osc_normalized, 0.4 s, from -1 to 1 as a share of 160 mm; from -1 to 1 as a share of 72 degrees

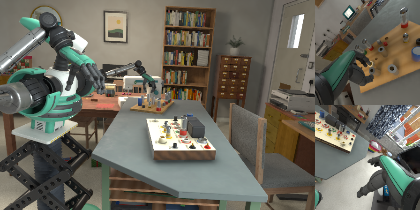R 342 -327 289, 1 0 -100, 100 0 1, 96, tips 15 -12 123, 21 106 124, 4 106 125, -13 107 122, -28 104 102. L 365 723 99, 0 -1 -100, -100 9 0, 33, tips 15 -23 124, 24 -71 125, 6 -71 125, -10 -40 66, -21 -39 60. Base. Camera 684 -1038 433, -13 96 -24, 99 15 5

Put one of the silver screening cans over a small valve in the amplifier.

[0.000, 0.000, 0.000, 0.000, 0.000, 0.000, -1.00, 0.000, 0.000, 0.000, 0.000, 0.000, 0.000, 0.000, 0.000, 0.000, 0.000, 0.000, 0.000, 0.000, 0.000, 0.000, 0.004, 0.000, -0.025, 0.000, 0.000, 0.000, 0.30, 0.000, 0.000, 0.000, 0.000, 0.000, 0.000, 0.000, 0.000, 0.000, 0.000, 0.000, 0.000, 0.000, 0.000, 0.000, 0.000, 0.000, 0.000]
